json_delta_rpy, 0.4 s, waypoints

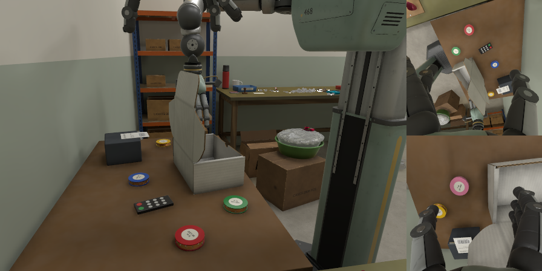R 448 -189 133, 0 0 -100, 1 100 0, 126, tips 0 -73 145, 23 71 147, 0 71 147, -23 71 147. L 596 185 389, -1 0 -100, 88 -48 0, 125, tips 0 73 145, 23 -101 130, 0 -70 147, -23 -101 130. Base. Camera 693 623 340, -31 -90 -30, -95 33 1

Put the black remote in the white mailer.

{"right": {"position": {"x": 27.6, "y": -100.6, "z": -15.9}, "rotation": {"roll": 0.0, "pitch": 0.1, "yaw": 1.5}, "grip": 0.76, "thumb": {"thumb_x": 0.0, "thumb_y": 14.2, "thumb_z": -0.9}, "index": {"index_x": 0.0, "index_y": -16.8, "index_z": -0.9}, "middle": {"middle_x": 0.0, "middle_y": -16.8, "middle_z": -0.9}, "ring": {"ring_x": 0.0, "ring_y": -16.7, "ring_z": -0.9}}, "left": {"position": {"x": 18.3, "y": -36.7, "z": -94.2}, "rotation": {"roll": 0.0, "pitch": -0.2, "yaw": -18.4}, "grip": 0.76, "thumb": {"thumb_x": 0.0, "thumb_y": -14.0, "thumb_z": 0.1}, "index": {"index_x": 0.0, "index_y": -1.7, "index_z": -1.7}, "middle": {"middle_x": 0.0, "middle_y": 16.5, "middle_z": 0.1}, "ring": {"ring_x": 0.0, "ring_y": -1.7, "ring_z": -1.7}}, "base": {"forward": -0.1, "left": 0.0, "turn_left": 0.0}}
